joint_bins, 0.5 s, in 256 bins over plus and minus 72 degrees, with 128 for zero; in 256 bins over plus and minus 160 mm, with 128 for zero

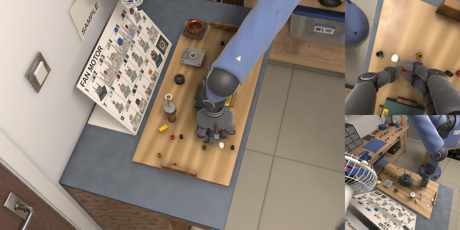R joints -26 124 6 115 -56 18 155, 602 -580 34, 0 1 -100, 91 -42 -1, 2, tips 0 -13 176, 15 10 177, -15 12 178. Torso joints 572. Base. Camera 863 11 1330, -11 -49 -87, -92 37 -10

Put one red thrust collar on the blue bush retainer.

130 128 128 128 127 129 128 0 128 128 128 128 128 128 128 128 128 128 128 128 128
